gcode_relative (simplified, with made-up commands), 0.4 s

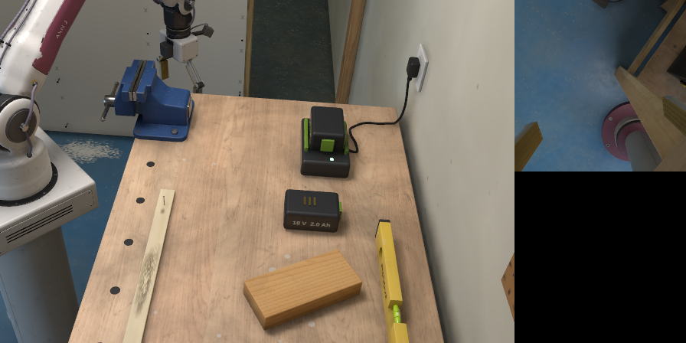R 557 135 824, 0 0 -100, 0 -100 0, 144. Camera -304 -1062 1804, 53 54 -65, 74 -67 5

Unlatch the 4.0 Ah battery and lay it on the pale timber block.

G91 G1 X13.3 Y-28.5 Z83.1 A-1.1 B-3.9 C-6.5 S135.9
